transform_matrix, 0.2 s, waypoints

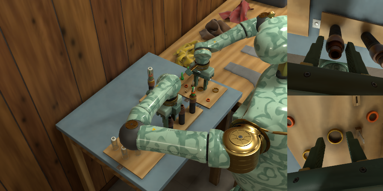R 473 -245 26, 0 0 -100, 100 0 0, 40. L 421 82 94, 0 0 -100, -2 -100 0, 42. Base. Camera -116 784 1097, 50 -52 -69, -77 -63 -8
right matrix: 0.000 1.000 -0.003 0.473 1.000 0.000 0.003 -0.245 0.003 -0.003 -1.000 0.026; gripper: 0.040
left matrix: 1.000 -0.019 -0.002 0.421 -0.019 -1.000 0.001 0.082 -0.002 -0.001 -1.000 0.094; gripper: 0.042
base: 0.000 0.000 0.000

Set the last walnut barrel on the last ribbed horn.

right matrix: 0.000 1.000 0.005 0.473 1.000 0.000 0.002 -0.244 0.002 0.005 -1.000 0.016
left matrix: 1.000 -0.019 -0.001 0.421 -0.019 -1.000 0.001 0.082 -0.001 -0.001 -1.000 0.094
